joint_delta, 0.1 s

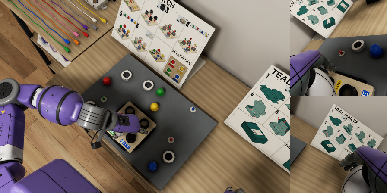R joints 144 52 -73 113 -97 98 -122, 500 -180 269, 0 0 -100, 100 0 0, 96, tips 15 -12 123, 21 106 124, 4 106 125, -13 107 122. L joints 114 66 -74 129 72 -67 35, 473 162 80, 0 0 -100, -86 50 0, 70, tips 15 11 123, 15 -105 124, 7 -43 74, -10 -40 66. Torso joints 330. Base. Camera 350 -79 987, 26 33 -91, 77 -63 0

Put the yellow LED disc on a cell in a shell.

L503513505503505495504484t500488501i500511501m500500500r500500500 B500500500
